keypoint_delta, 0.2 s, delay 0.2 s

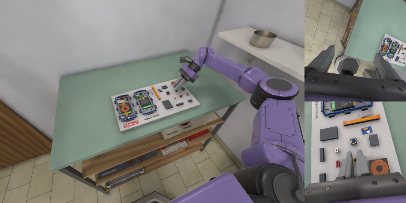R 136 481 544, -59 77 -25, -39 0 92, 12. L -485 144 217, 6 94 32, 82 -23 52, 94. Base. Head -22 48. Camera 529, 0 74 67, 100 0 0

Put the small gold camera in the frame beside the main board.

R429484488499501505502501497 L500500500
